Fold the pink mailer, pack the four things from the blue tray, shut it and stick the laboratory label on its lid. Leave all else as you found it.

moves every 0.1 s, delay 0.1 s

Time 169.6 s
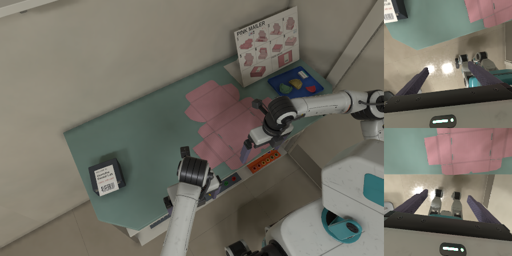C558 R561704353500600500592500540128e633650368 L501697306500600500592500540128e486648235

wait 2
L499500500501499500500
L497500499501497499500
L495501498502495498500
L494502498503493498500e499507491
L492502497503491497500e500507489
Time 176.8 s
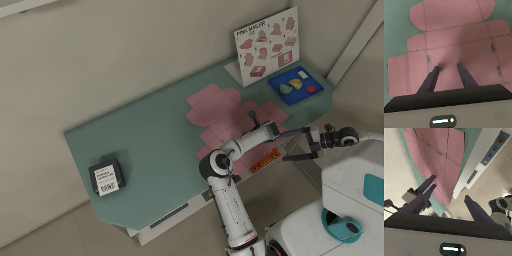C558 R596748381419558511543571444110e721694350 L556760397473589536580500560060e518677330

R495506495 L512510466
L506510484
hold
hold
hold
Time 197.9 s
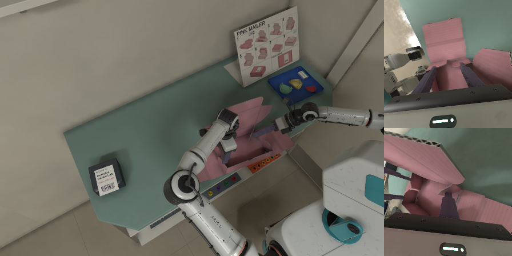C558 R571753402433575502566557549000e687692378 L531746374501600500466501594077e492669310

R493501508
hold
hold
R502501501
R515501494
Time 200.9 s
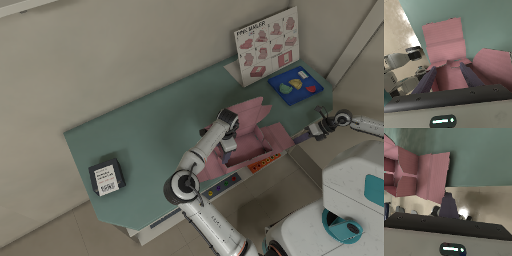C558 R618766397441581495576557531000e715695357 L531746374501600500466501594077e492669310

R488454497499500500500
R480456496
R474459496500500499524
R472469498502500494500e478483522
R473479500504500489540
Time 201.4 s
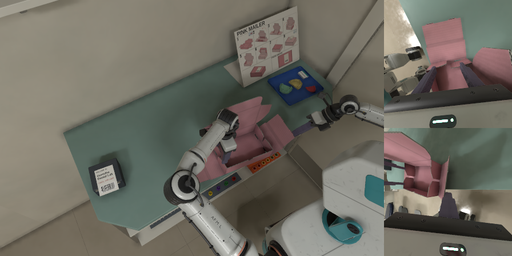C558 R608741394443582496577555531002e713690359 L531746374501600500466500594077e492669310

R476487504506500487540
R477491506505500488527
R472494503503500491500
R466496500503500495500
R466501501506497499500
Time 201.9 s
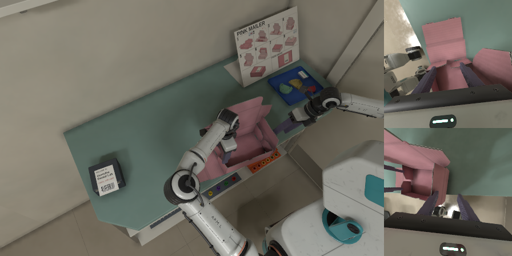C558 R596735395461592502586536535061e694680373 L531746374501600500466501594077e492669310

R470507502509494503500
R475514499507496503500
R480517496
R488512497
R495505499e499497500
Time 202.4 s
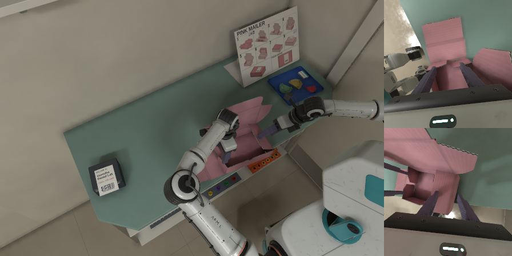C558 R581740394460591510584532544061e683679379 L531746374501600500466501594077e492669310

Re501496499
hold
R498503501500500500494
R495510500504500501500
R492517499508500503495
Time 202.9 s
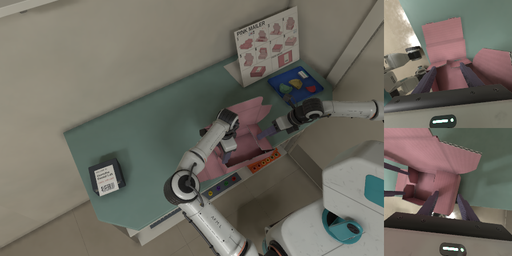C558 R580741394459590511584533544061e682678379 L531746374501600500466501594077e492669310

R493516499509501501500
R497513500509501499500
R498511501509502498500
R499511501509502497494
R500511501509503497500
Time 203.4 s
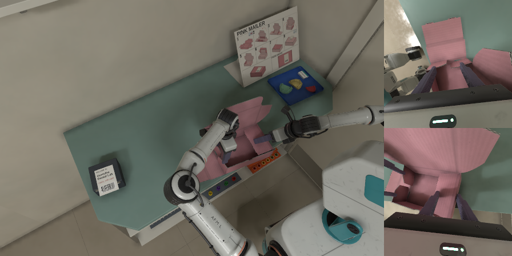C558 R578747393459587528585525547056e680680380 L531746374501600500466501594077e492669310

R501512501509504497500
R501512501509504496500
R500513500509503496490
R501512501509504496492
R499511499507504496500
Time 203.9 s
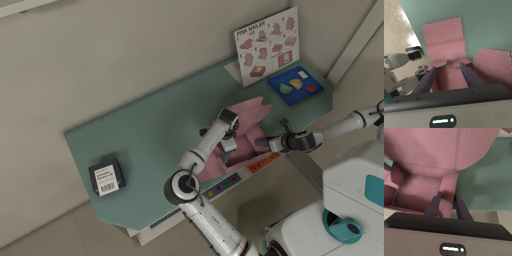C558 R579752393467581548589510544041e672680382 L531746374501600500466501594077e492669310

R500511499507504496500
R500511500507504497500 L498513499
R501507501
R501503502501501499490
R505500505500501499478
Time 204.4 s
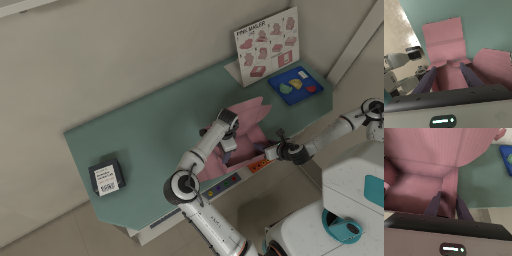C558 R579756393474576559592501539042e661681384 L531746374501600500466501594077e492669310

R508498507500501498500
R508497507
R506497505500501499490
R505499505500501499490
R503501504500501498491
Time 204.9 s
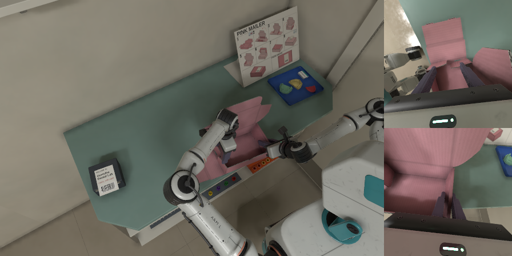C558 R582754394475577559593501538017e664680383 L531746374501600500466501594077e492669310

R502501503501501498492
hold
R500500502500500500497
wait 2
L498511498
L500501494
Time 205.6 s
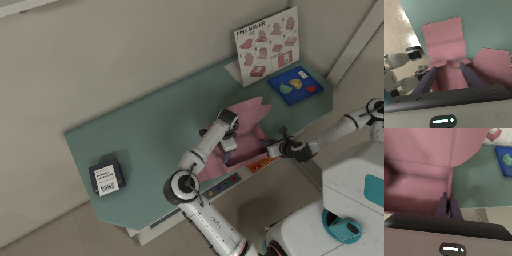C558 R583754395476577559593500538009e665680383 L531746374501600500466501594077e492669310

R500500504 L505489491498503500460
R502500515500501500500 L521483503503515500460
R503500525 L536483518507527501460
R504501531500501500500 L542485525508532501500
R504502530 L543486526509533500460
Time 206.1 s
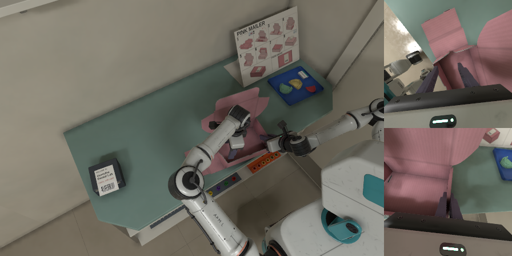C558 R584754403477577560593499537009e668680383 L542739377501600505494495600052e495666312

R503501517 L542487526509533500460e522497516
R502501505 L540489529509533501500
L537495535510533500500
L532502539510533500500
L529504542509533500500
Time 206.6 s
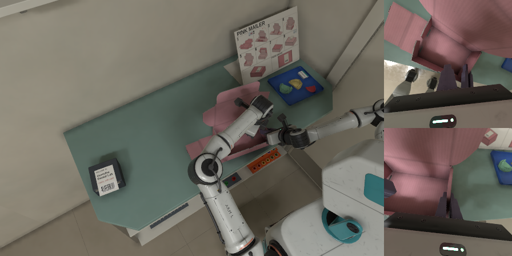C558 R585755409477577560593500537009e671681382 L564734394508598519555480581000e509667323

L529504542509533501500
L533508538510533501500
L534510531510531500500
L521506518506519500500
L506502506
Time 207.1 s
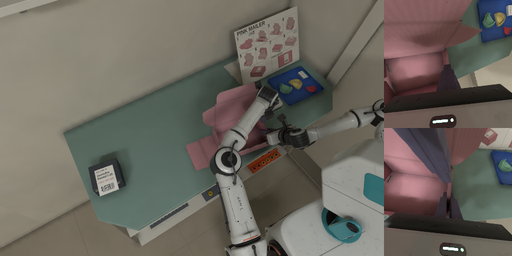C558 R585755409477577560593500537009e671681382 L582737413521594525590471532000e525678333

hold
hold
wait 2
R500500499
hold
R500500499
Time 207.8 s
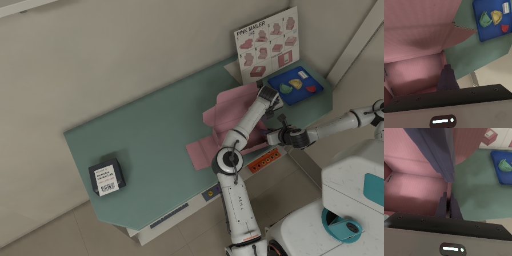C558 R585755409477577560593500537009e671681382 L582737414521594526591471530000e527678333

hold
hold
L500510502
L499519504
L500519503
L500513501
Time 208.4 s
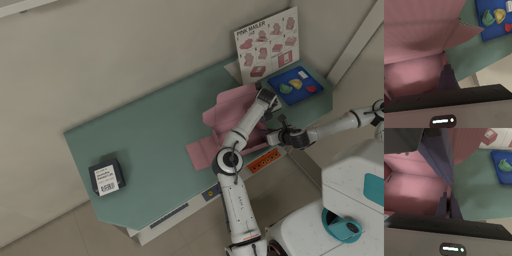C558 R585755409477577560593500537009e671681382 L582743415521594526591471530000e527681334

R500499500 L500511500
L500515500
L500520500
L500524500
L500525500
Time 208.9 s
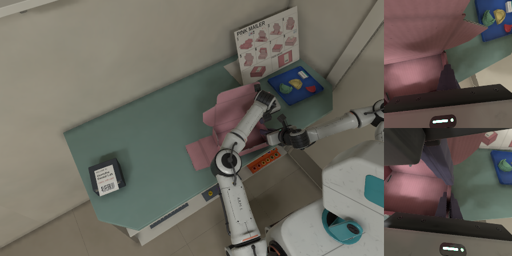C558 R585755409477577560593500537009e671681382 L582743415523593528590469530000e526682334

R500499500500500500515
hold
hold
hold
hold
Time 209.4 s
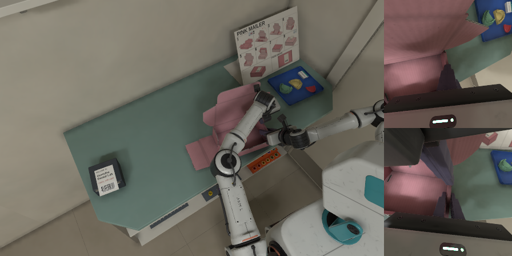C558 R585754408477577560593500537024e671681382 L582744415523593528590469530000e526683334

hold
hold
hold
hold
hold
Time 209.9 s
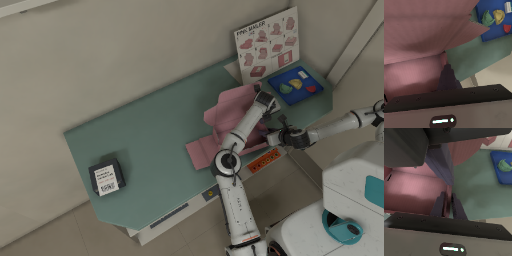C558 R585754408477577560593499537024e671681382 L582744415523593528590468530000e526683334

R500503504
R500503505
R500503504
hold
hold
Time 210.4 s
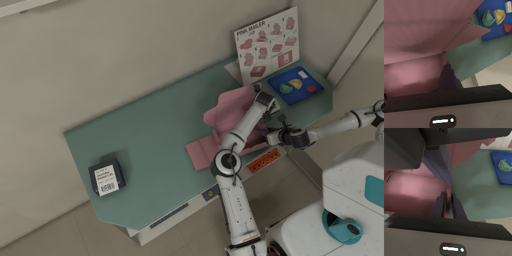C558 R585754409477577560593499537024e671681382 L582744415523593528590469530000e526683334

hold
R499505503500500500476 L499499499
R499508505 L496478497
R499505503 L483471485501500499500
L465480469502499496500e442484476
L452492467502499494500e434494468
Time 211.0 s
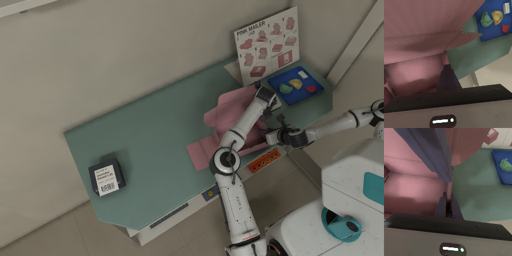C558 R585757411477577560593500537009e671682383 L579737412522594527590470530000e521679332

R500501502 L448497472502499494500
R504501513500500500500 L445500477501499494500
R508501526500499500500 L443502482501499494500
R509501532500499500500 L442504485501499494500
R509501531500499499500e507499498 L442505485501499495500
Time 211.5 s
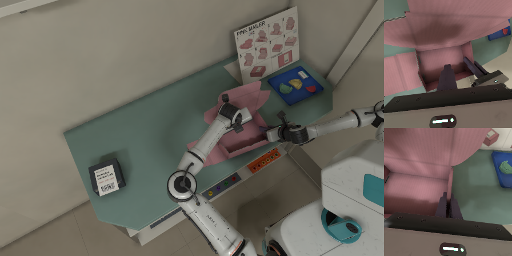C558 R586757416475577559592500539009e674682382 L550735398532589532586458531000e490680312

R505501520e503498499 L443508483501498495500
Re500499500 L444512482501498495500
R501501501500501502500 L445516481501499495500
R502500500498501505500 L446517480502499494500
R502499500497500506500 L447518480502498494500
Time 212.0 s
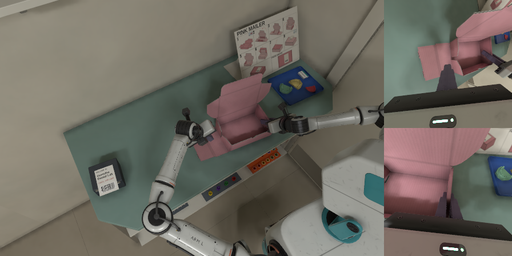C558 R588757425474577559592501539009e677682381 L518740389540584536580449531000e474689291

R501499500497500506500 L450519482501498495500
R500499501498500504500 L472522493
R500500501500500502500 L498525506500500499500
L511527513e504506512
Re501500499 L511526514e506506514
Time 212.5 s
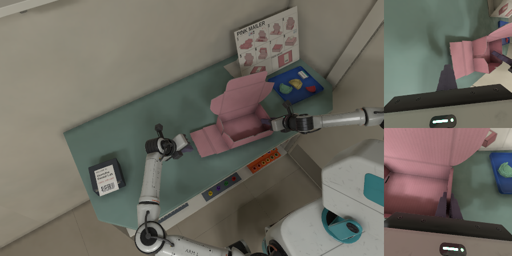C558 R589756425468576556592510539009e682684380 L500752383546580538575442532000e471697282

L512515511
L513504508
R500501499501500498500 L513488506
R499501499502500495500 L514471506
R496501498502500495500 L520462507
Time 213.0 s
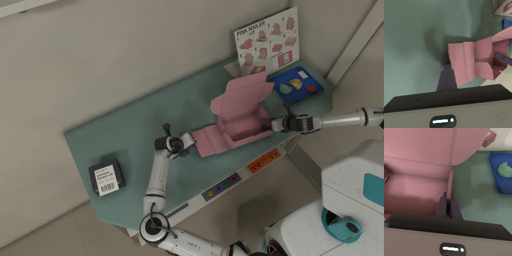C558 R589757425470576557592508539009e681683380 L506757389546580538575442532000e473698288

R496501499502499495500 L525461509500500501524
L526467511498500506500
L524476510495500511540
R500501499500500500500 L520484508494500513540
L517490507495500512540e518475525
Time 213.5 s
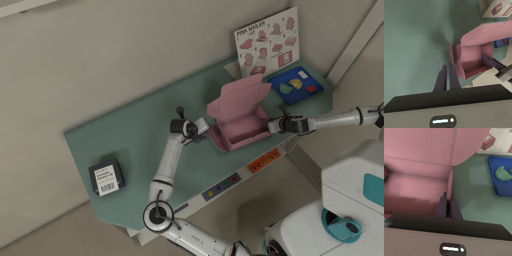C558 R588757425475577559592500539009e677682381 L518739393538585535580450534019e477688296

L522493509496500509521e519482524
L528494512498501506500e519488522
R500501500 L528499514503503505500
L524504514508505505500
L521511510507504503500
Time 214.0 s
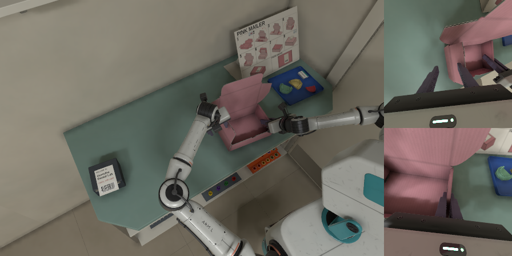C558 R588757425475577559592500539009e677682381 L531735399524592531588466534061e487679309

L520516508
L513512505501501500500
L505505502
hold
hold
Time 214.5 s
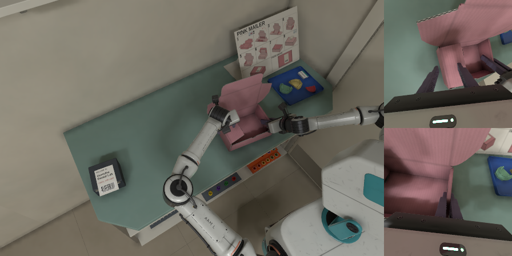C558 R588757425475577559592500540009e677682381 L538740403522590537590467528061e489681311

L507509502504500501494
L512516504508500504496
L510516503508500506500
L505512501506499507500
L501510500505498507500
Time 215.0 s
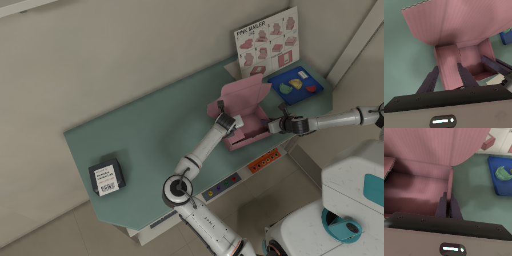C558 R588757425475577559592500540009e677682381 L542745404517588545592469526060e489682311

L501511500505498508494
L500512500504497509500
L499512500504496509500
L499512500504496509500
L501512499504496509490
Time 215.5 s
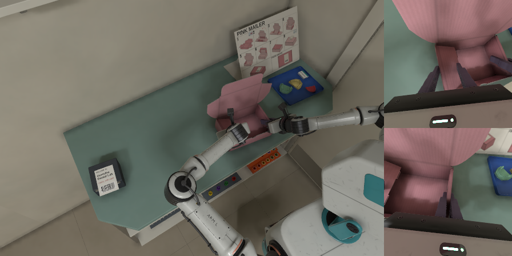C558 R588757425475577559592500539009e677682381 L542750404500584554594482529051e491680314

L500512498503496508500
L502511498503496507500
L501510499503496507500
L500510499503496507500
hold
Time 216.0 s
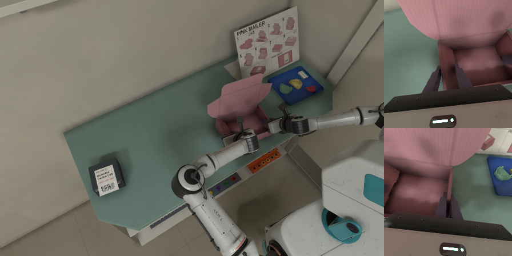C558 R589757425475576559592499539009e677682381 L541754403481578560593495536042e497680319

L499504499500499501478
L495501499499499500500
L490498499499499501500
L489496499
R501501501500500499519 L491496498500499501471
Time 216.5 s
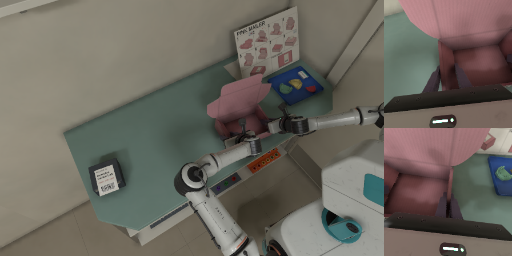C558 R588757425474576559592500539009e677682381 L540755402476576560592499538036e498680320

hold
hold
R500501500 L501499501
hold
L500499501500500500497
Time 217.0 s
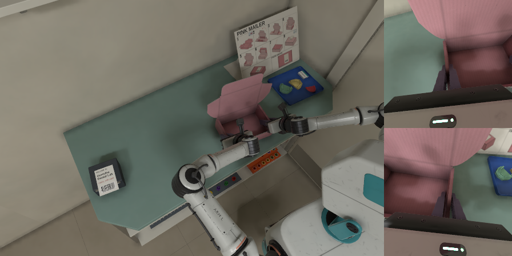C558 R588757425475577559592500539028e676682381 L537754402475576560592500539009e497679318

R500496499
R503479494
R505460489
R506454487
R503459487498500500472 L502500500
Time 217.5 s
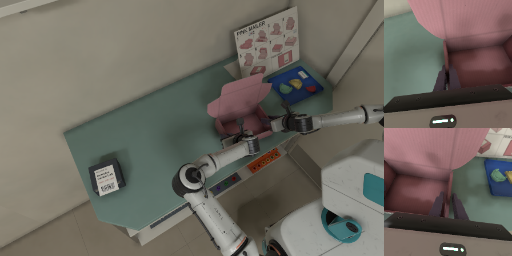C558 R589748422475576559592500539028e679678380 L537754402475576559592500539009e497679319

R484473484491498500500 L512501500500499500500
R464486479485496500500e473484504 L522501500500498500500
R453493479482495501500 L526501501500497500500
R450495483481494501500 L525501500500497499500
R449501491481494501500 L515501500
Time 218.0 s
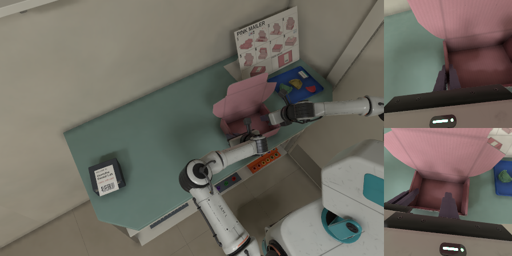C558 R577734412472586542590508543000e671670380 L545754402473576559591500542009e504680323

R448506498481495502500 L505501500
R448510498481495502500
R454511495483495502500
R472508495490497502500
R491503498497499501500
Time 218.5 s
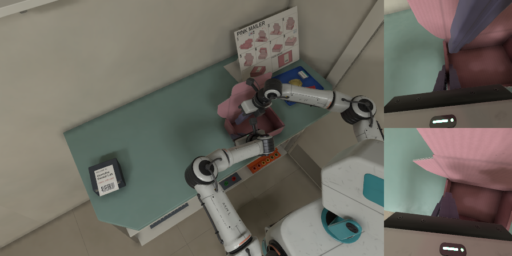C558 R549737409468595505585527546000e642677382 L549754402472576558590500543009e507680325

hold
hold
hold
hold
R501500500
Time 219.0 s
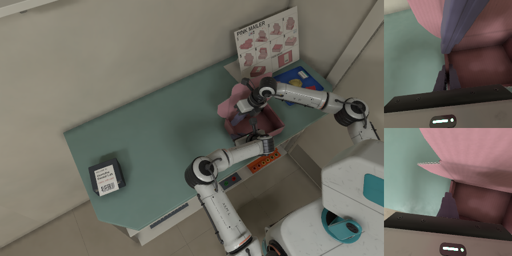C558 R547738408467594502584529546000e640679382 L549754402473576559590500543009e507680325

R501499499
hold
hold
R499510501
R498519501
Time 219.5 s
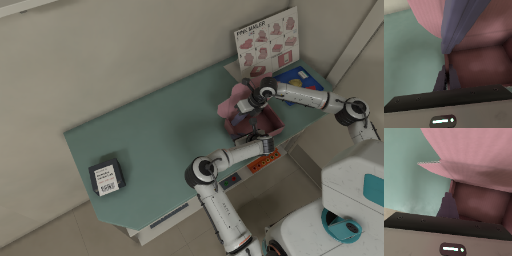C558 R547738408467594502584529546000e640678382 L549754402473576559590500543009e507680325

R499519501
R500513500
R500512500
R500516501
R501521501
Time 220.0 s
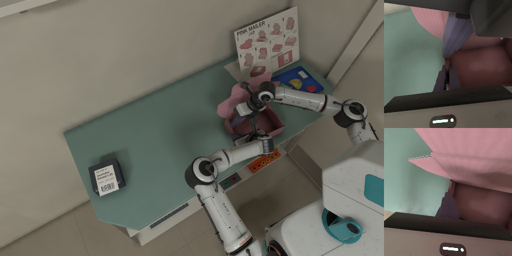C558 R546743408466594502584529546000e641682383 L549754402473576559590499543009e507680325

R501525501
hold
R501525501 L500501500500499500515
hold
hold
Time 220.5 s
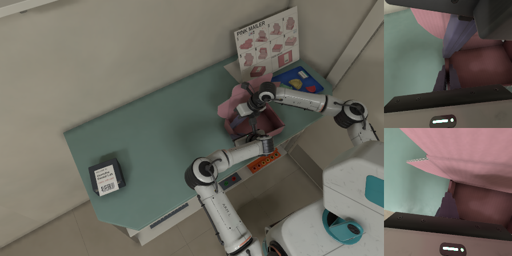C558 R546744408465593502583531546000e641682383 L549754402473576559590499543009e506680325

hold
hold
hold
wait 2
R502523501
hold
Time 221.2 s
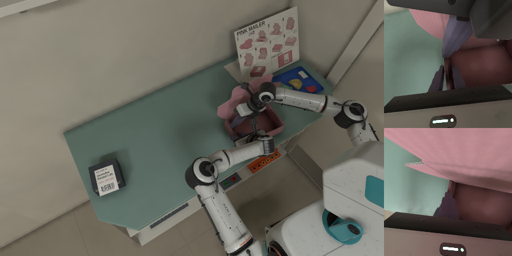C558 R546744408464593502583531546000e641683383 L549754402472576559590499543024e507680325

L499502504
L498503504
L498503503
hold
hold
R506511501 L505485489
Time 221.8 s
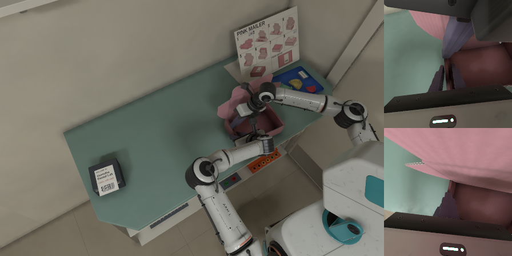C558 R546744408464593502583531546000e641683383 L549755402472576559590499543024e507680325

R510499500 L511468477e499474493
R512487499 L513462472
R514475499e512483499 L511463469499500500500
R530477498500500498500 L490472462495500499500
R548485497500500496500 L469481457492500497500
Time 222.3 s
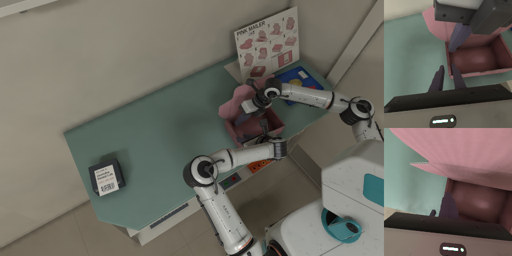C558 R553737408467594502584528546000e645678383 L554738388473577558590499543024e505669322

R556489496500500495500 L460486454491500496500
R558489496499500495500 L459486453490500496500
R558489496499500495500 L459486453490500496500
R558489496499500495500 L459487454490499496500
R557488496499500495500e541495488 L459487453490499496500
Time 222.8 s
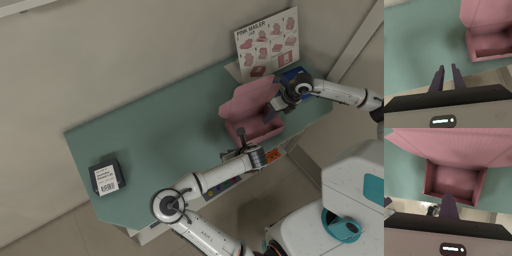C558 R584731406475597503586522546000e670674381 L532729363480587545590499543024e483666297

R557488496499500495500e538495486 L459487453489500496500
R558489496499499495500e538499484 L459486453490500496500
R558489496499499495500 L462487457491500496500
R558488496499500495500 L477493473494500498500
R558488496499500494500 L492498491
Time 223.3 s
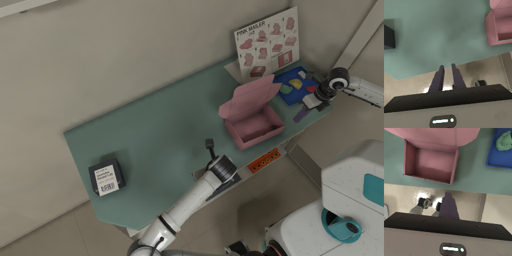C558 R616724403482598502588515546000e692674373 L511722339488595530590498543024e470672266

R558489497499500494500 L499500499
R554490497499500495500
R533493497
R511498499
hold
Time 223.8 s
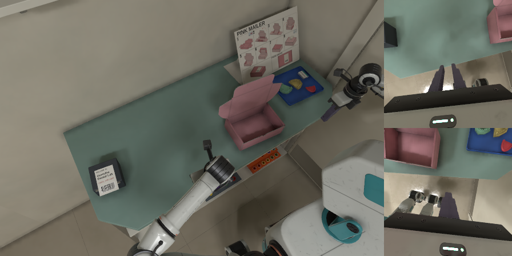C558 R640719402488599501588510546000e707677363 L510721338487595529590499543024e470673264

hold
hold
hold
R500500500 L500500499
L501499498
hold
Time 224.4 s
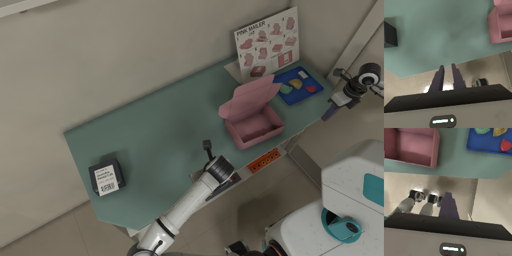C558 R640719402489599501588509546000e707677363 L510721338487595529590499543024e470673264

hold
hold
B504500499
B516500495
L500501501499500500500 B532500490
B544499486
